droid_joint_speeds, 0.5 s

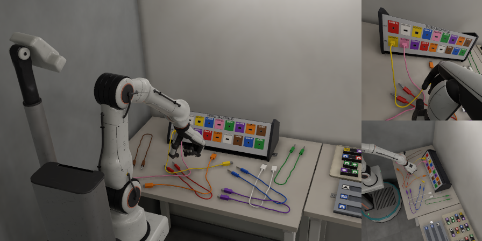R joints 8 2 128 -6 32 16, 525 -18 84, -17 30 -94, 84 -46 -30, 16, tips 24 40 155, 24 93 156, 9 62 105, -14 57 94, -30 55 84. Torso joints 442. Base. Camera -919 -698 1178, 79 36 -50, 38 -92 -7

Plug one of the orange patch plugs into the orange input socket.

[-0.08, 0.25, -0.24, -1.05, 0.07, 1.79, 0.88, 0.000, 0.000, 0.000, 0.000, 0.000, 0.000, 0.000, 0.000, 0.000, 0.000, 0.000, 0.000, 0.000, 0.000, 0.000, 0.000, 0.000, 0.000, 0.000]
